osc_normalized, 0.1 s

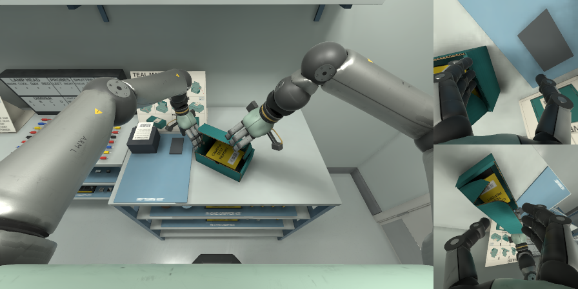R 505 -84 1109, 20 38 -91, -62 76 18, 56, tips 0 -38 145, 23 36 147, 0 36 147, -23 36 147. L 654 119 929, -16 -14 -98, 71 67 -21, 107, tips 0 64 145, 23 -63 146, 0 -61 147, -23 -63 147. Base. Head 0 52. Camera 128 -3 1559, 61 0 -79, 0 -100 0

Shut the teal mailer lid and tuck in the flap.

[0.060, 0.053, -0.011, -0.066, 0.017, 0.047, 0.12, 0.000, 0.000, 0.000, 0.000, 0.000, 0.000, 0.000, 0.000, 0.000, 0.000, 0.000, 0.000, 0.002, 0.003, -0.002, 0.000, 0.000, 0.000, -0.46, 0.000, 0.000, 0.000, 0.000, 0.008, 0.004, 0.000, 0.000, 0.000, 0.000, 0.000, 0.000, 0.000, 0.000, 0.000, 0.000, 0.000]
